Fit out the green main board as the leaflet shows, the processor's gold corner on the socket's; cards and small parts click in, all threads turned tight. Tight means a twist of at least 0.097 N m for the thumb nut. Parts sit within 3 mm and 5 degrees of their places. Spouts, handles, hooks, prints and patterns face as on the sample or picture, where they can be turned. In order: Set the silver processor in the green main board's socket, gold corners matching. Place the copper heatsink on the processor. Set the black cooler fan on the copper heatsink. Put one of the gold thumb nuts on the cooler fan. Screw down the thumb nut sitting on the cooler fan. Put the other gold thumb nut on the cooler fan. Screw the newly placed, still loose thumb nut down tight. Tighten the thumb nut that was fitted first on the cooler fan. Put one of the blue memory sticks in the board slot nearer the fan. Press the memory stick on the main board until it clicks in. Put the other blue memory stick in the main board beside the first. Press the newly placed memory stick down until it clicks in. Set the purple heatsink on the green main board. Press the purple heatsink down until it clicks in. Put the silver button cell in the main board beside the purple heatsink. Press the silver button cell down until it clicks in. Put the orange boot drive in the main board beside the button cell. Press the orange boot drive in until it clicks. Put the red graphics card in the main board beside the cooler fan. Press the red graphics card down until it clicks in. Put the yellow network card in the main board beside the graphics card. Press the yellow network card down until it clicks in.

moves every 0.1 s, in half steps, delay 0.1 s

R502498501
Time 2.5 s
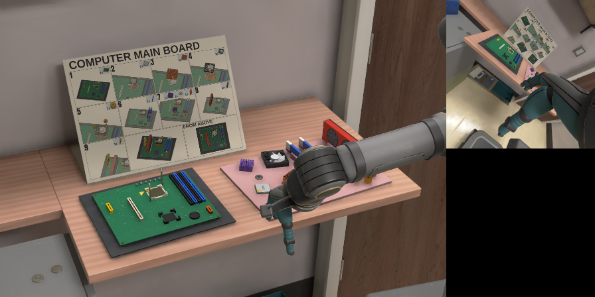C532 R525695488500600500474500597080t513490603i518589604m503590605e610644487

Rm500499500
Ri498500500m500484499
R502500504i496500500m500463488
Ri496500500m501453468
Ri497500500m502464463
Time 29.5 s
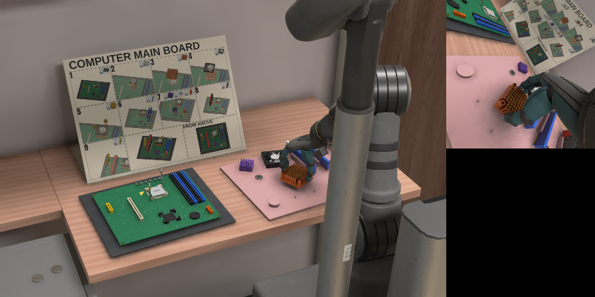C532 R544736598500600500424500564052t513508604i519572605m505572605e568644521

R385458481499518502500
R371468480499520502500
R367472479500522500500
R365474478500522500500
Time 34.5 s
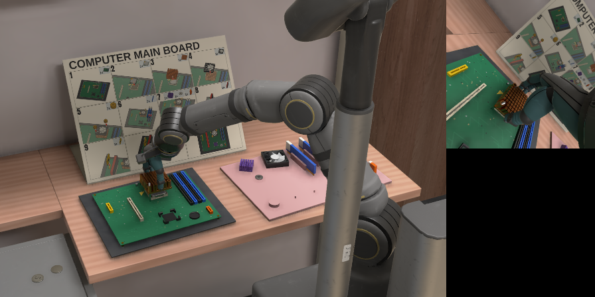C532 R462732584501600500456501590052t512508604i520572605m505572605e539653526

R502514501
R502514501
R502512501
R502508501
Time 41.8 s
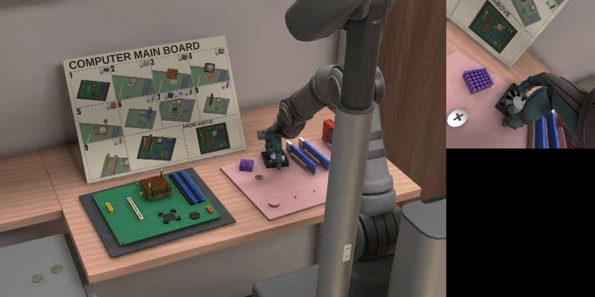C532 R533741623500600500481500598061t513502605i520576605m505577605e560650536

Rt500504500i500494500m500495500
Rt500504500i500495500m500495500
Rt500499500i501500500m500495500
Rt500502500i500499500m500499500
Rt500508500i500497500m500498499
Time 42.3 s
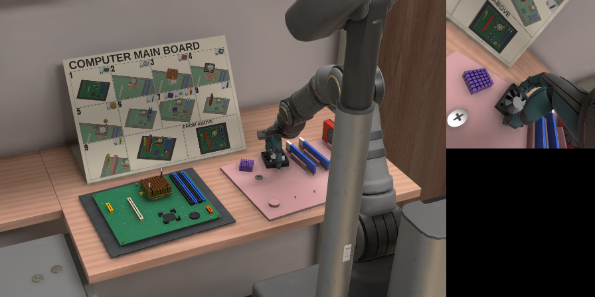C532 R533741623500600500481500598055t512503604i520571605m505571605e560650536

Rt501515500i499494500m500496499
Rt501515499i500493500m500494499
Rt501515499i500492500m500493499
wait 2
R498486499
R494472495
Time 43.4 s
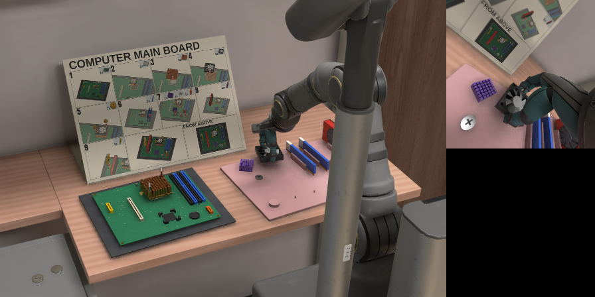C532 R528735619500600500479500598052t513506605i520571605m506571605e560648532

R375470433500486500500
R372472431500486500500
R372474431500486500500
R372474431500484500500
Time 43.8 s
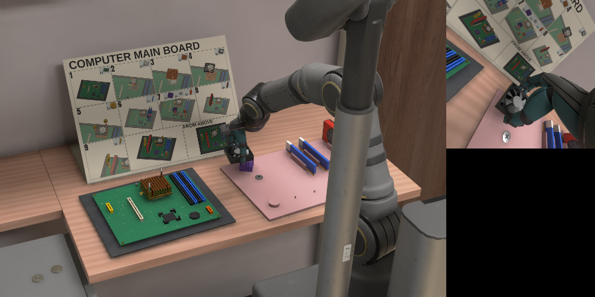C532 R508730609500600500472500596052t513506605i520571605m506571605e556647526

R371474433500484500500
R372474431500484500500
R372474431499486502500
R372476431499486502500
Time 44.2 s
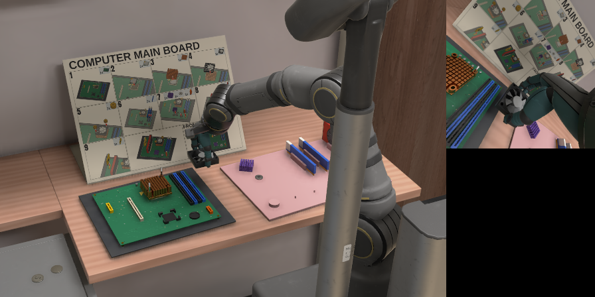C532 R487725597500600500463500593052t513506605i520571605m506571605e552647524

R378482436499486502500
R389488441500488500500
R419502455
R448514472
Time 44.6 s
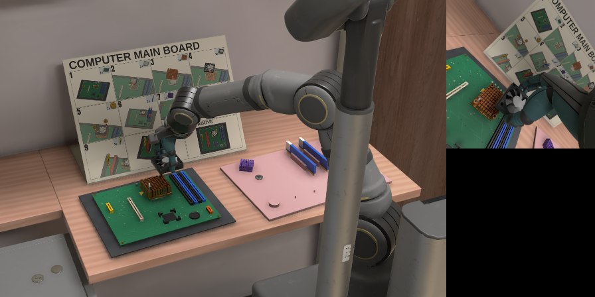C532 R467723586500600500457500590052t513506605i520571605m506571605e545650524

R478516489
R494510498
hold
hold
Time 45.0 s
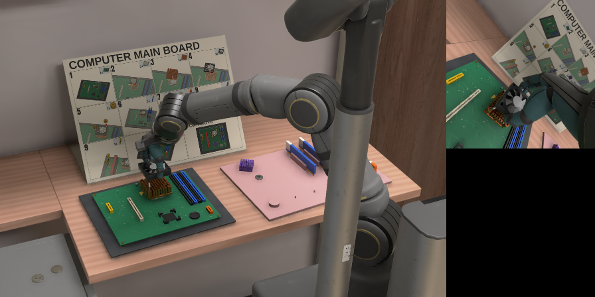C532 R462725584500600500456500590052t513506605i520571605m506571605e540652524

hold
hold
hold
hold
R503498502
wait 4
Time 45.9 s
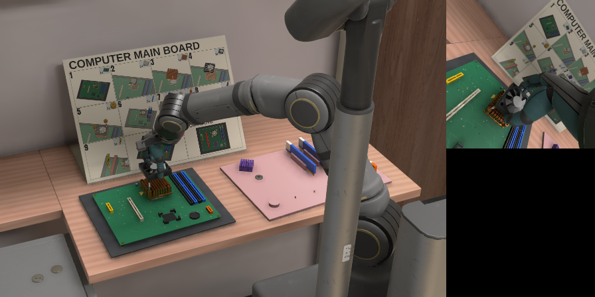C532 R463725584500600500456500590052t513506605i520571605m506571605e541652524

R502500501
R502502501499500502500
R502506501499502502500
R502508501498502503500
R502508501
R502510501
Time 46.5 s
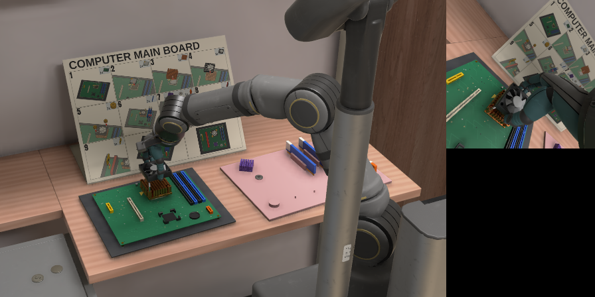C532 R463726584499600499457500590052t513506605i520571605m506571605e541652525

R502512501
R502514501
R502514501
R502512501
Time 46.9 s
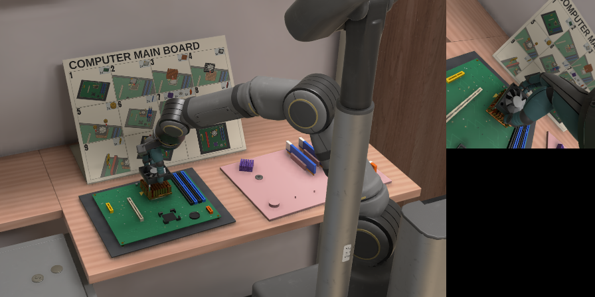C532 R462728584499600499457500590052t513506605i520571605m506571605e540652525

R502512501
R502512501
R502514501
R502514501
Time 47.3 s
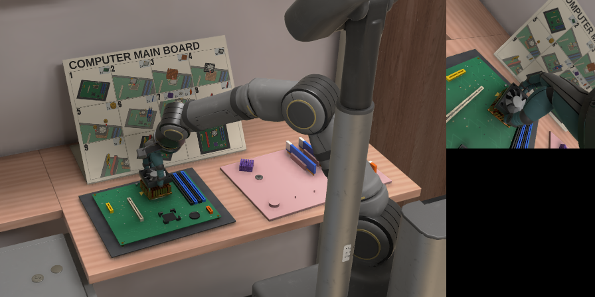C532 R462730584499600499457500590052t513506605i520571605m506571605e539653525

R502514501
R502512501
R502510501
hold
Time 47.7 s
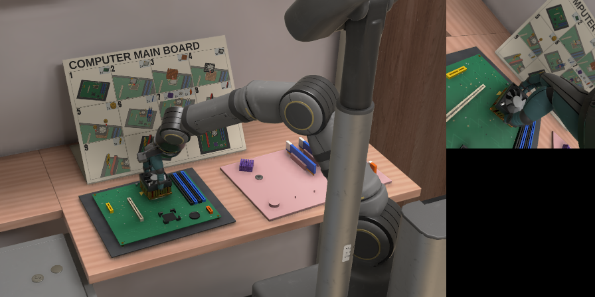C532 R462732584499600499457500590052t513506605i520571605m506571605e539653525

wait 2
Rt501507500i499496500m500496500
Rt500501500i500500501m500500501
Rt500499500i500501500m500501500
Rt500499500i500502500m500502500
Rt500498500m500502499
Rt500497500i500503500m500503500
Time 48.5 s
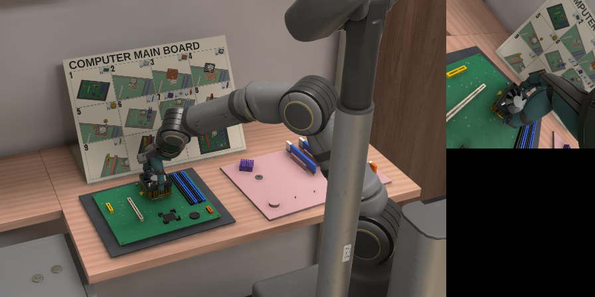C532 R462733584498600499457500590056t513504604i520573606m506573605e538653525

Rt500494500i500506500m500506500
Rt500496500
hold
hold
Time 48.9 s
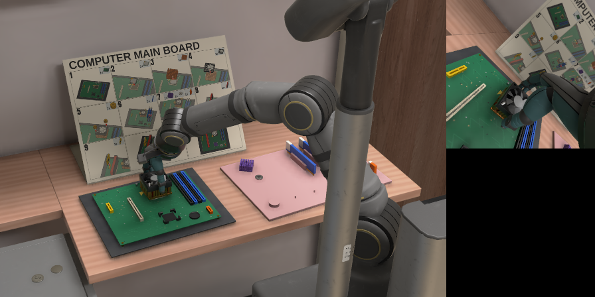C532 R462733584499600499457500590067t513499604i520579606m506579605e538653525

R502492501
R502480501
R502466501501500498500
R502460501
R502464501502500497500
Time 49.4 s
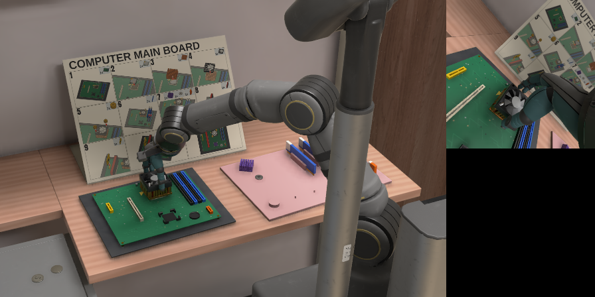C532 R462731584499600499457500590068t513499604i520579606m506579605e539653525

R502478501
hold
R502496501
hold
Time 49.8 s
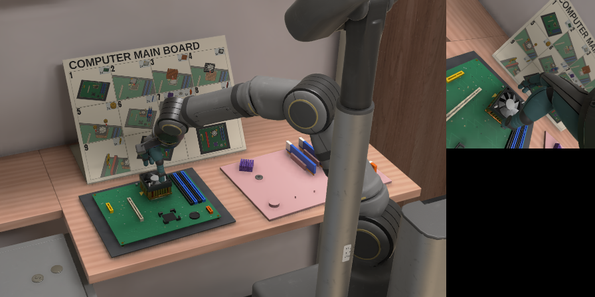C532 R463726584500600500457500590068t513499604i520579606m506579605e540652524

hold
Ri499501500m499499500
Rt500498500i498504500m499488498
Rt500494500i495507499m498467484
Rt500492499i494508498m499462469
Rt500493499m501473464
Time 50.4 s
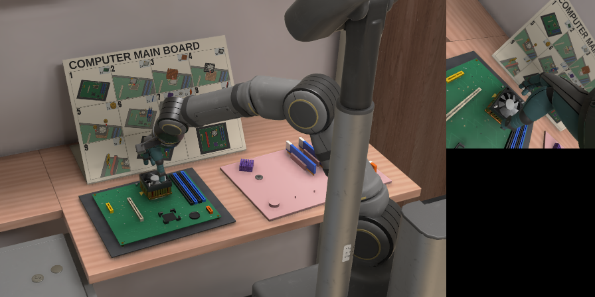C532 R463726584500600500457500590065t513496605i518583605m504564601e540652524

Ri497503499m501488476
hold
Rm500499494
hold
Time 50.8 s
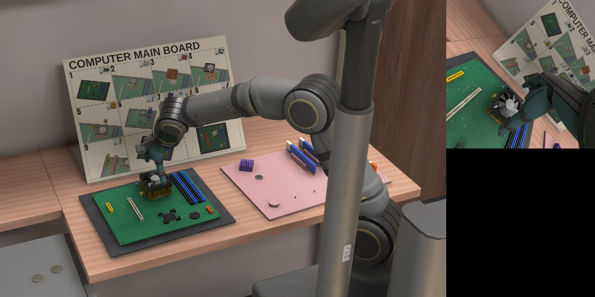C532 R463726584500600500457500590060t513490603i513589604m505537567e540652524

Rt500506501i500498500
R506492502t500511501i500493501
R516484505t500515501i500488501
R542482514500504500500t500513500i500485501
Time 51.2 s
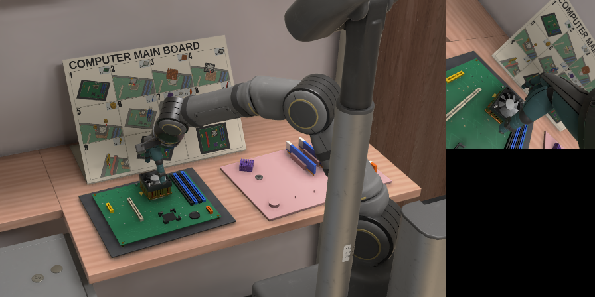C532 R463726584500600500457500590056t513493604i513587604m505537563e540652524

R574484524500506500500t500512500i500486501
R605492532500512500500t500513500i500487500
R625498539500516500500t500513500i500488500
R634502541500518500500t500504500i500494500
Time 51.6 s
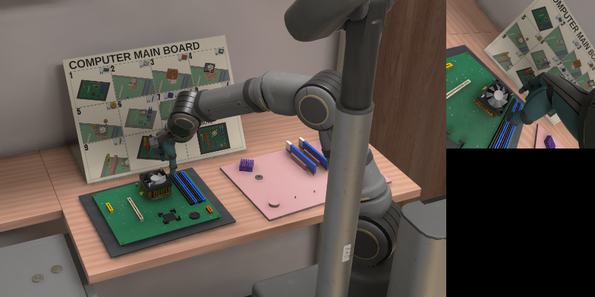C532 R472724587500600500459500591029t513511605i513568606m505537563e546649523

R639502544500520500500t501508499i501493499m500500499
R640502543500520500500t500501500i500497500m501500500
R640502543500522500500t500503500i500497500
R638504542498522499500t500507498i500491498m500500499
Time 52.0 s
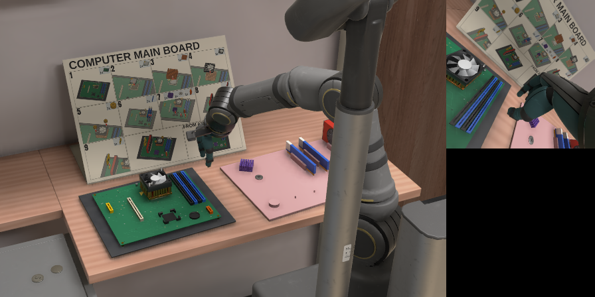C532 R494724594500600501469499595016t513520604i513560605m505537562e556645520

R637504543498522499500t499500500i500499500m499500500
R637504543498520499500t500505499i500495499
R637502543500520500500t500497501i500503501m500500501
R637502543500520500500i499502501
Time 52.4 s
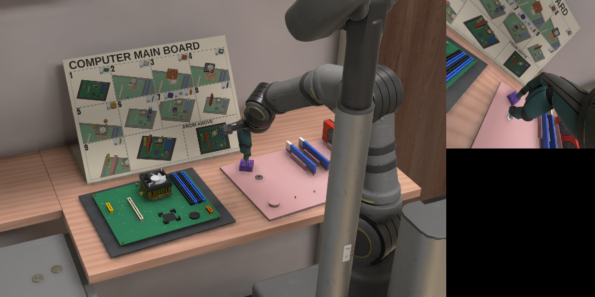C532 R516725601500600500481500598011t513522604i513556605m505536562e563644517

R637502543500522500500
R637504543500522500500
R638504542500520500500
R640504543500520500500
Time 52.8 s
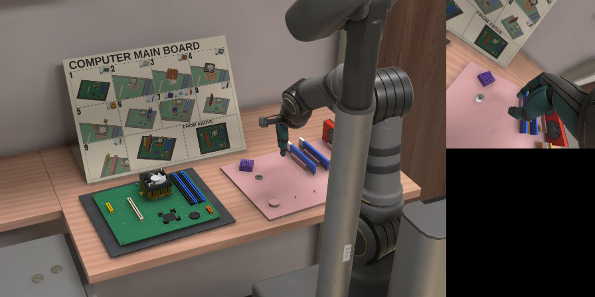C532 R539725608499600500493500600014t513520604i513558606m505536562e567643516

R637506543500520500500
R625522539500518497500
R604542534500512497500
R569552524
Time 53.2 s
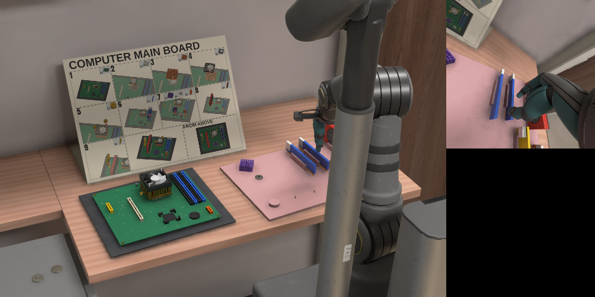C532 R561726615499600500504500600014t513520604i512558606m505536562e568644519

R538550513500504500500
R514534505
hold
R502506501
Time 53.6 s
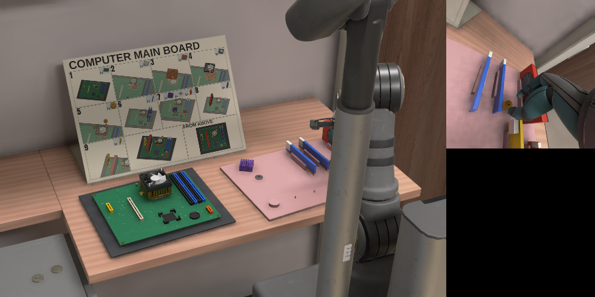C532 R569734617500600500507500600014t513520604i512558606m505536562e566645525

hold
hold
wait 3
R497500500
hold
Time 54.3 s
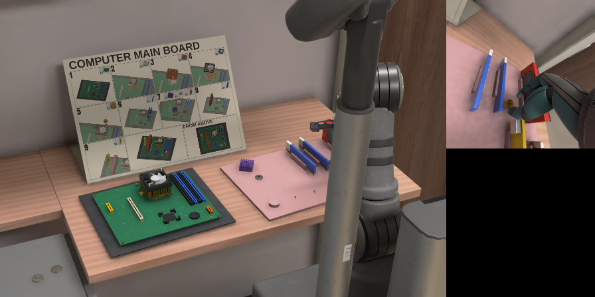C532 R570735617500600500507500600014t513520604i512558606m505536562e566645526

hold
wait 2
R502504501
R502508501500502500500
R503512502500504500500
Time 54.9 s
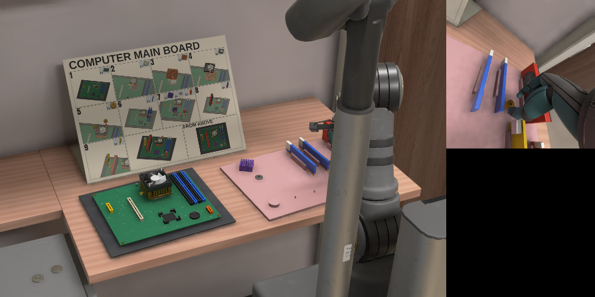C532 R569735617500600500507500600014t513520604i512558606m505536562e566645526

R502514504
R500514503500504500500
R500516503
R500516500500504500500
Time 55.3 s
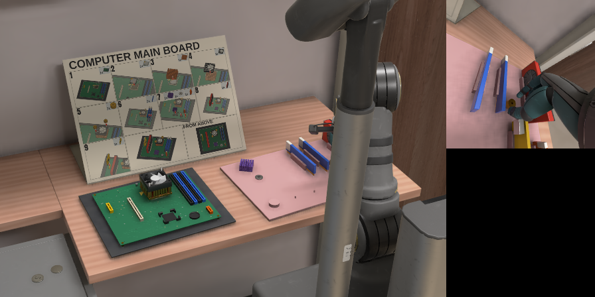C532 R570737618500600500509500600014t513520604i512558606m505536562e566646527

R502516501
R502514501
R499514502
R499512502
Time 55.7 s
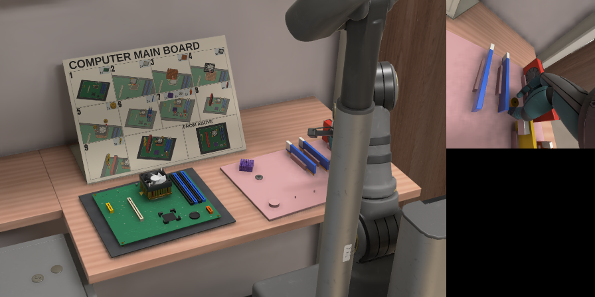C532 R570740618500600500511500599014t513520604i512558606m505536562e565646529

hold
R502504501
hold
hold
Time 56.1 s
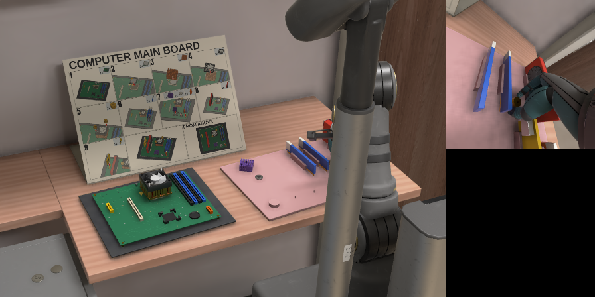C532 R570741618500600500511500599014t513520604i512558606m505536562e565647530

hold
Rt500505500i501493500
hold
Rt500505500i501492499
Rt500504500i501492499
Rt500502500i500495499
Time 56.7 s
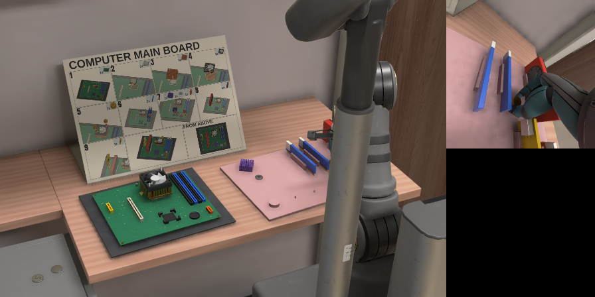C532 R570741618500600500511500599008t513524604i513554606m505536563e565647530

R500500500t501506498i501492498m500500498
Rt501511497i502489496m500500497
Rt501512496i502489496
Rt501512497i502488496m500500497
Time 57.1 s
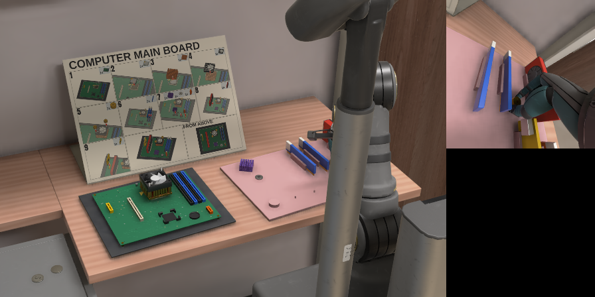C532 R570741618500600500511500599007t513524605i513551606m505537561e565647530

hold
Ri501488496m500500497
hold
hold
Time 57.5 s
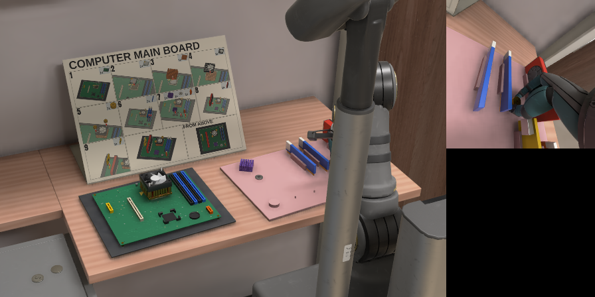C532 R570741618500600500511500599006t513525605i514551606m505537558e565647530

R502488501m500500497
R497472500
R485446497500498500500
R465430487500494500500m500501498
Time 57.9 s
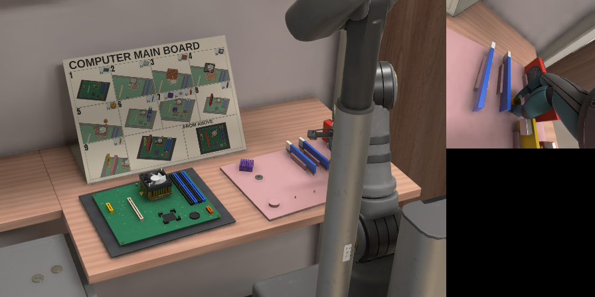C532 R570740618500600500511500599006t513525605i513551605m505537555e565646529

R433432476501486498500
R403448464500478500500
R381468455500470500500
R371482453500468500500
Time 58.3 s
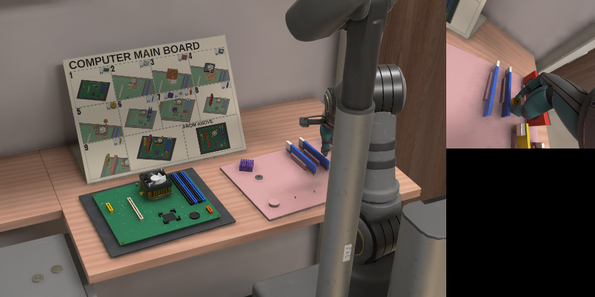C532 R561730615500600500505500600007t513525605i513551605m505538553e566644520

R369488451500466500500
R369490451500466500500
R369490451500466500500
R368490450498466499500
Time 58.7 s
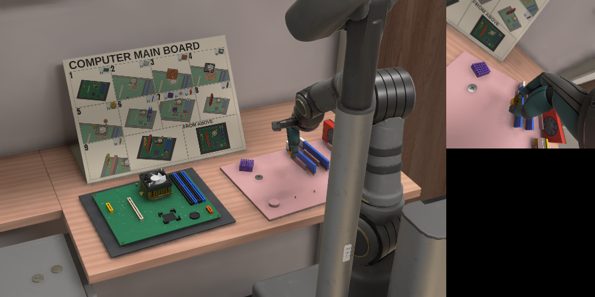C532 R540727607500600501486499599007t513525605i513551605m505538553e568643515

R368490450497466500500
R368488450499466502500
R369490451499466502500
R369488451500466500500
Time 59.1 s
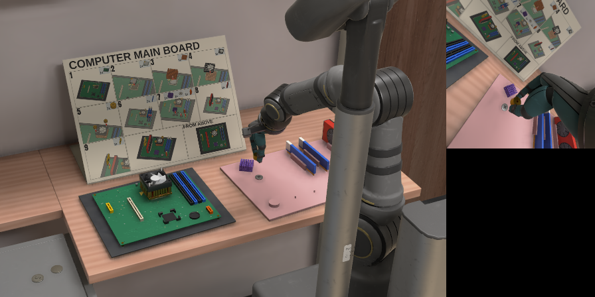C532 R518725598500600500468500595007t513525605i513551605m505538553e566643515

R369490451500466500500
R369490451499466502500
R369490451499466502500
R369488451499466502500
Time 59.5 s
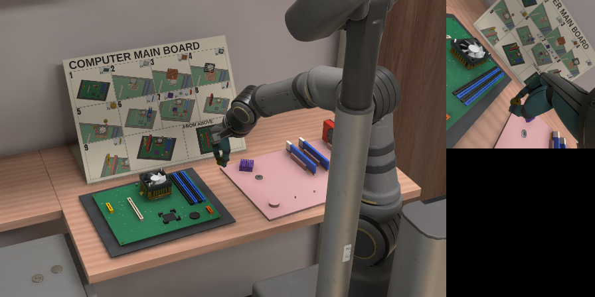C532 R497724590501600500450500587007t513525605i513551605m505538553e561644517

R369488451500466500500
R371490453500468503500
R379496456500474503500
R392502461500480503500
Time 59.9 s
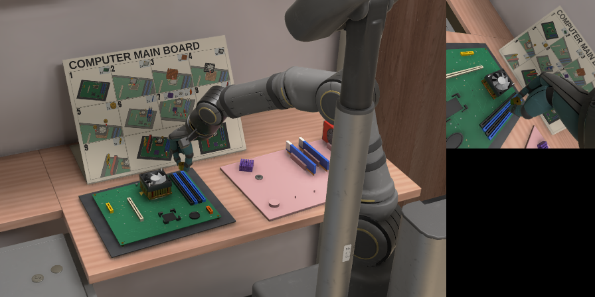C532 R475722582501600500435501576007t513525605i513551605m505538553e552646520

R422512470
R453520483500494500500
R480518493
hold
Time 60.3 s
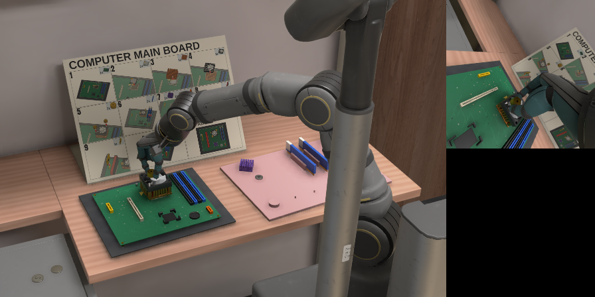C532 R460723576500600500428500570007t513525605i513551605m505538553e544649522

hold
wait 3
R503498502
hold
hold
